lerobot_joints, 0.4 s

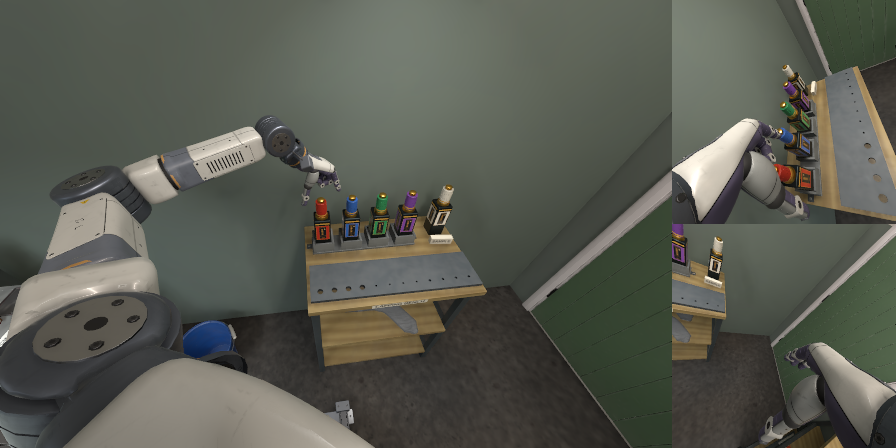R joints -2 142 -33 122 -32 7 163, 427 -456 392, 0 0 -100, 100 0 0, 96, tips 15 -12 123, 21 106 124, 4 106 125, -13 107 122, -28 104 102. L joints 66 73 -62 100 82 -59 3, 569 371 348, 0 0 -100, -92 39 0, 72, tips 15 12 123, 15 -105 124, 6 -43 74, -10 -41 65, -22 -39 59. Torso joints 850. Base. Head 32 44. Camera 119 43 765, 61 38 -69, 53 -85 0
{"right_j1.pos": -1.5, "right_j2.pos": 141.6, "right_j3.pos": -33.4, "right_j4.pos": 122.2, "right_j5.pos": -32.5, "right_j6.pos": 6.8, "right_j7.pos": 163.3, "right_grip.pos": 100, "right_thumb_x.pos": 14.9, "right_thumb_y.pos": -12.0, "right_thumb_z.pos": 123.1, "right_index_x.pos": 21.1, "right_index_y.pos": 105.7, "right_index_z.pos": 124.2, "right_middle_x.pos": 3.9, "right_middle_y.pos": 106.3, "right_middle_z.pos": 125.3, "right_ring_x.pos": -12.5, "right_ring_y.pos": 106.7, "right_ring_z.pos": 121.6, "right_little_x.pos": -28.1, "right_little_y.pos": 104.4, "right_little_z.pos": 102.2, "left_j1.pos": 66.3, "left_j2.pos": 72.6, "left_j3.pos": -62.4, "left_j4.pos": 100.1, "left_j5.pos": 81.7, "left_j6.pos": -59.0, "left_j7.pos": 3.3, "left_grip.pos": 75, "left_thumb_x.pos": 14.9, "left_thumb_y.pos": 12.5, "left_thumb_z.pos": 122.6, "left_index_x.pos": 15.1, "left_index_y.pos": -105.1, "left_index_z.pos": 123.9, "left_middle_x.pos": 6.5, "left_middle_y.pos": -43.5, "left_middle_z.pos": 74.4, "left_ring_x.pos": -10.0, "left_ring_y.pos": -40.6, "left_ring_z.pos": 64.8, "left_little_x.pos": -21.8, "left_little_y.pos": -39.5, "left_little_z.pos": 58.6, "t1.pos": 849.9, "forward.pos": 0.0, "left.pos": 0.0, "turn_left.pos": 0.0, "pan.pos": 32.0, "tilt.pos": 44.0}

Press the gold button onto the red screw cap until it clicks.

{"right_j1.pos": -1.6, "right_j2.pos": 141.6, "right_j3.pos": -33.3, "right_j4.pos": 122.1, "right_j5.pos": -32.5, "right_j6.pos": 6.8, "right_j7.pos": 163.3, "right_grip.pos": 100, "right_thumb_x.pos": 14.9, "right_thumb_y.pos": -12.0, "right_thumb_z.pos": 123.1, "right_index_x.pos": 21.1, "right_index_y.pos": 105.6, "right_index_z.pos": 124.3, "right_middle_x.pos": 3.9, "right_middle_y.pos": 106.3, "right_middle_z.pos": 125.3, "right_ring_x.pos": -12.6, "right_ring_y.pos": 106.7, "right_ring_z.pos": 121.6, "right_little_x.pos": -28.1, "right_little_y.pos": 104.3, "right_little_z.pos": 102.2, "left_j1.pos": 66.1, "left_j2.pos": 74.2, "left_j3.pos": -62.0, "left_j4.pos": 105.0, "left_j5.pos": 80.8, "left_j6.pos": -59.7, "left_j7.pos": 7.1, "left_grip.pos": 75, "left_thumb_x.pos": 15.0, "left_thumb_y.pos": 12.4, "left_thumb_z.pos": 122.5, "left_index_x.pos": 14.9, "left_index_y.pos": -106.1, "left_index_z.pos": 123.9, "left_middle_x.pos": 6.5, "left_middle_y.pos": -43.5, "left_middle_z.pos": 74.6, "left_ring_x.pos": -10.0, "left_ring_y.pos": -40.7, "left_ring_z.pos": 64.8, "left_little_x.pos": -20.8, "left_little_y.pos": -39.4, "left_little_z.pos": 59.3, "t1.pos": 850.0, "forward.pos": -0.1, "left.pos": -0.1, "turn_left.pos": 0.0, "pan.pos": 32.0, "tilt.pos": 44.0}
